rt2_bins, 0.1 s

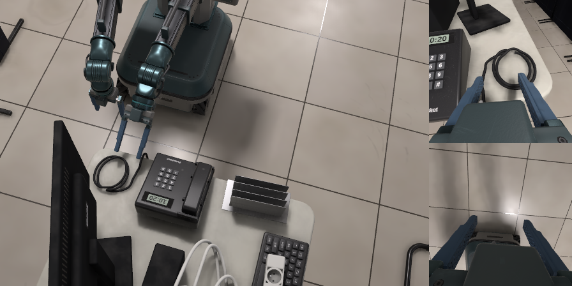R 695 -9 678, 0 0 -100, 0 -100 0, 80. L 868 133 791, 85 -4 -53, -5 -100 0, 60. Camera 1401 477 2114, -43 -7 -90, -27 96 6

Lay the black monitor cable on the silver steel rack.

0 128 128 128 128 128 128 0 136 131 127 128 130 130 64
